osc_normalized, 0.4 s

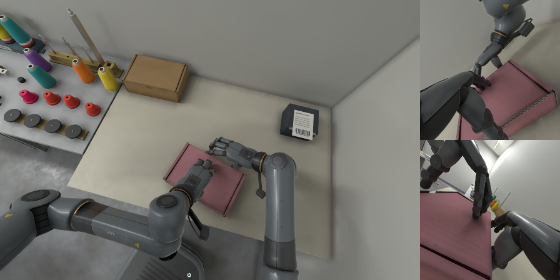R 619 17 44, -8 42 -90, 5 91 42, 91, tips 18 -8 124, 28 100 125, 6 99 125, -17 99 121. L 499 28 85, 7 1 -100, -100 -2 -8, 96, tips 17 17 120, 29 -105 124, 6 -108 124, -18 -104 122. Base. Camera 410 -21 695, 35 16 -92, 51 -86 5

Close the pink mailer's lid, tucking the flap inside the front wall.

[0.077, -0.078, 0.184, 0.000, 0.000, 0.000, -0.86, -0.007, 0.005, 0.000, 0.000, 0.000, 0.000, 0.000, 0.000, 0.000, 0.000, 0.000, 0.000, -0.020, -0.004, -0.021, -0.005, 0.175, 0.002, -1.00, 0.000, 0.000, 0.000, 0.000, 0.000, 0.000, 0.000, 0.000, 0.000, 0.000, 0.000, 0.000, 0.000, 0.000, 0.000]
